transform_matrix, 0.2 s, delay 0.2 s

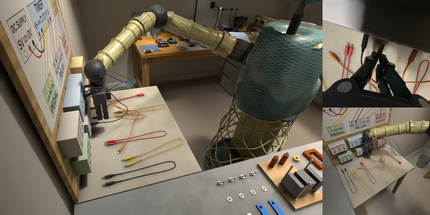R 885 -433 94, 2 -1 -100, -45 -89 0, 10. Base. Camera 1171 255 676, -56 -57 -61, -73 69 3
matrix: 0.893 -0.450 0.021 0.885 -0.450 -0.893 -0.014 -0.433 0.025 0.003 -1.000 0.094; gripper: 0.010
base: 0.000 0.000 0.000

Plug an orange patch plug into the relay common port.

matrix: 0.892 -0.451 0.043 0.894 -0.450 -0.893 -0.023 -0.438 0.049 0.001 -0.999 0.093; gripper: 0.000
